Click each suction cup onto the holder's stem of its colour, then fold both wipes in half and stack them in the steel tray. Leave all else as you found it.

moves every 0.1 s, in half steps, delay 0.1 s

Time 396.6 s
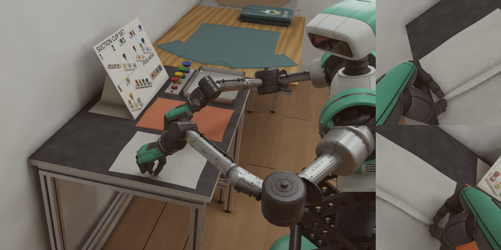C530 R501689552497599487404501528000t516537623i517554623m506545563r490543556l478542551e587658609 L486689502504599513596499472000t516463623i517447623m507455563r490457556l478458551e564647425

L500504500
Rt501508498i501495498 Lt500493498i501505498
R500502500 Lt500493498
hold
Ri500494498
hold
Ri501494498
R500498500 L499500502
R500494500t501507498 L499496502
R498488499 L497490501
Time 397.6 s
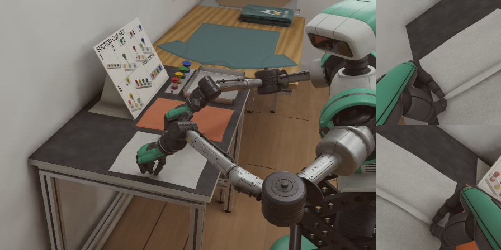C530 R501688552497599487404501528000t516539623i517554624m506545563r490543556l478542551e587658609 L486689502505599513596499472000t516462623i517447623m507455563r490457556l478458551e564647425

R498480499 L500480500
R500472500 L501472498
R502462501i501493498 L500460500
R500446500 L500446500t501493498
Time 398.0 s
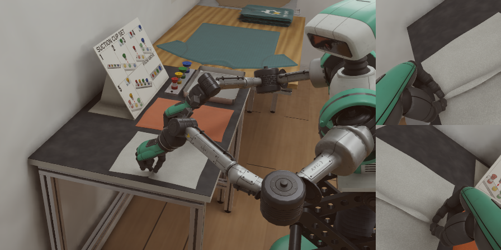C530 R500685552497599487404501527000t516539623i517554624m506545563r490543556l478542551e587657609 L486685502505599513596499472000t516462623i517447623m507455563r490457556l478458551e564646425

R498426499 L499424502
R498406499t501508498 L497406501i501506498
R499394502e479446494 L497390503
R499388504i501493497e481440495 L500386504
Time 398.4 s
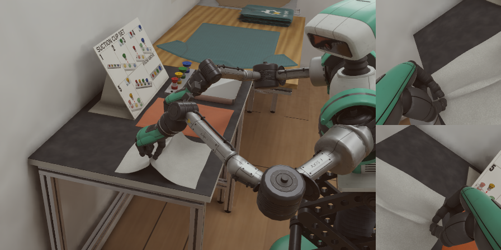C530 R500671552497599487404500527000t516539623i517553624m506545563r490543556l478542551e584651608 L486671502504599514596500472000t516461623i517447623m507455563r490457556l478458551e562643426

R504390512t500508497i501492497 L507388515
R517398528 L517396530
R532414551 L532414551i501507498e471464536
R545438574 L547440573497500501500
